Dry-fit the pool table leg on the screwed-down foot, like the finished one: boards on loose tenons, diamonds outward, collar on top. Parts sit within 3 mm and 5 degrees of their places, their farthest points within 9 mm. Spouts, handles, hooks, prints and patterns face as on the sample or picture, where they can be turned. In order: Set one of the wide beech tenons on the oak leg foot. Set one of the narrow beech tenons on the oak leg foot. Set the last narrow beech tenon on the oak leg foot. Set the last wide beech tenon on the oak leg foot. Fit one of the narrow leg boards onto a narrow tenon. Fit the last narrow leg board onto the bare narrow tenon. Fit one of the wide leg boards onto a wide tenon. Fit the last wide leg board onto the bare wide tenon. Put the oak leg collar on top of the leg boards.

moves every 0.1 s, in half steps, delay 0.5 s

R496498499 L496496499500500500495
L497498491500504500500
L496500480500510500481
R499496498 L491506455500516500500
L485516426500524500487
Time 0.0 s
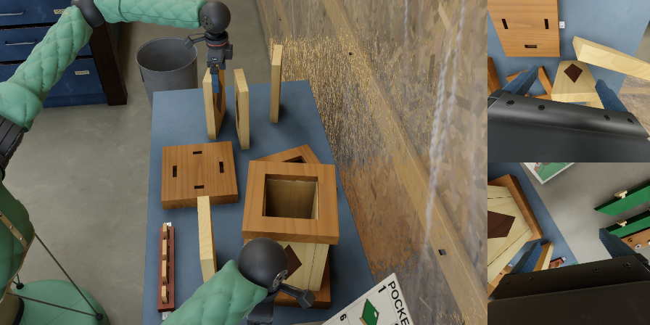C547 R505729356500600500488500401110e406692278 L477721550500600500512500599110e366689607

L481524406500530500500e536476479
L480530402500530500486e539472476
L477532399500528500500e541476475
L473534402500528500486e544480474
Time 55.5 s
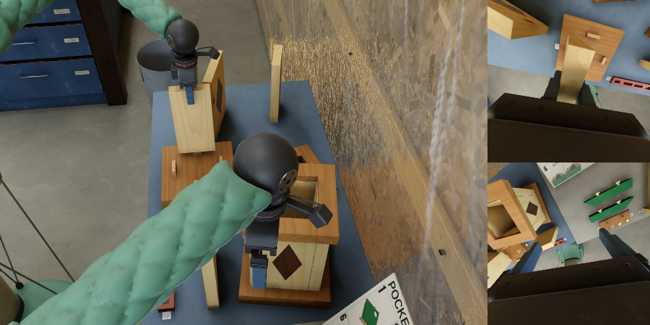C547 R505666356500600500488500401110e406629278 L456723526500600500510500400030e364648611

L498500501
L498488499500498500518
L496486499
hold
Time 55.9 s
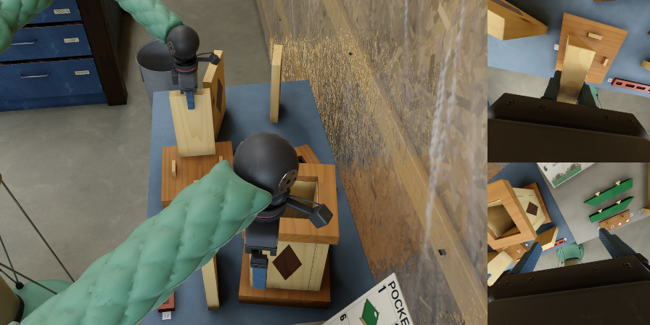C547 R505666356500600500488500401110e406629278 L456726526500600500510500400030e364649611

hold
hold
hold
hold
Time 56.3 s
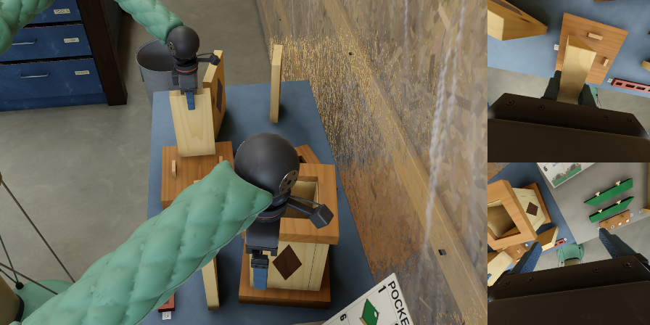C547 R505666356500600500488500401110e406629278 L456727527500600500510500400030e364649611

hold
hold
L497478497
L497458497
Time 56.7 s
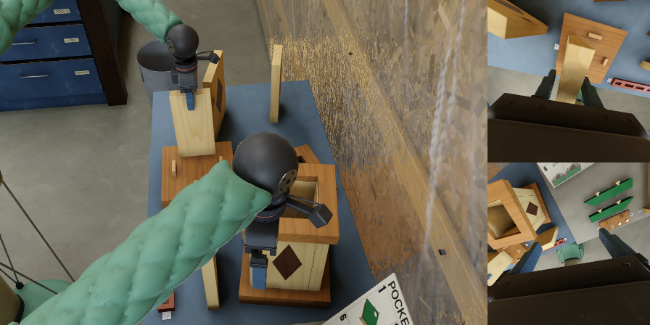C547 R505666356500600500488500401110e406629278 L455725527500600500510500401048e363649611

L498436499500496500500
L503422503500490500500
L518434518500480500500
L536456534500470500500e519480491
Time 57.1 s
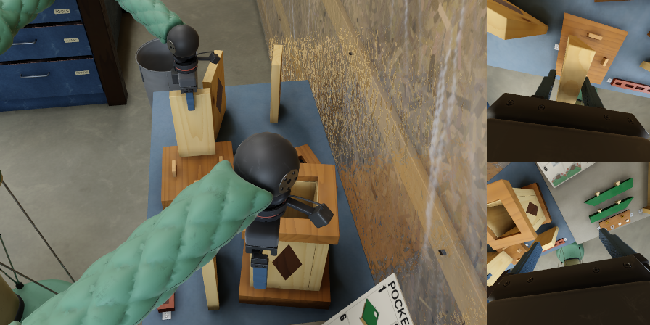C547 R505666356500600500488500401110e406629278 L456725527500600500511500401048e363649611

L554480550500464500500
L565492560500464500500
L568504565502464501500
L570508565502464501503
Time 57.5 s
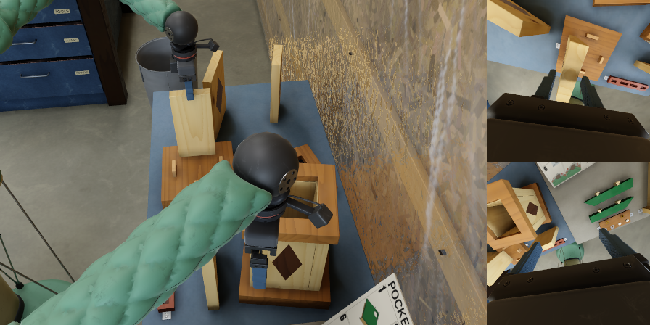C547 R505666356500600500488500401110e406629278 L456714527500600500514500401048e362648612

L572510566501464498500
L569508563501464498504e546486480
L568510567501464498500e551484478
L568508565501466498500e551484476
